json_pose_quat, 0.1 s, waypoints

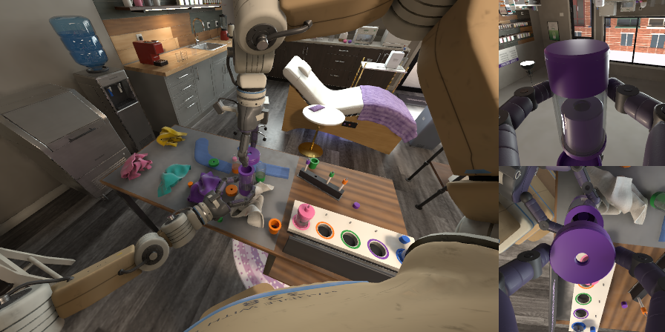R 402 -136 1210, -2 2 -100, 78 -63 -2, 53, tips 0 -34 146, 0 35 146. L 407 -127 1080, 35 -94 0, 94 35 0, 42, tips 0 27 145, 0 -31 146. Base. Head -22 46. Camera 84 -2 1513, 65 -27 -71, -37 -93 2
{"right": {"position": [0.402, -0.136, 1.210], "rotation": [0.011, -0.903, -0.430, 0.004], "gripper": 0.053, "thumb": [0.000, -0.034, 0.146], "index": [0.000, 0.035, 0.146]}, "left": {"position": [0.407, -0.127, 1.080], "rotation": [0.582, 0.402, 0.580, -0.404], "gripper": 0.042, "thumb": [0.000, 0.027, 0.145], "index": [0.000, -0.031, 0.146]}, "base": [0.000, 0.000, 0.000], "head": [-0.384, 0.801]}

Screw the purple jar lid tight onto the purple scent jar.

{"right": {"position": [0.399, -0.142, 1.211], "rotation": [0.011, -0.904, -0.428, 0.004], "gripper": 0.038, "thumb": [0.000, -0.012, 0.140], "index": [0.000, 0.003, 0.136]}, "left": {"position": [0.403, -0.133, 1.082], "rotation": [0.577, 0.403, 0.586, -0.403], "gripper": 0.027, "thumb": [0.000, -0.001, 0.133], "index": [0.000, 0.012, 0.127]}, "base": [-0.036, -0.045, -0.076], "head": [-0.376, 0.802]}
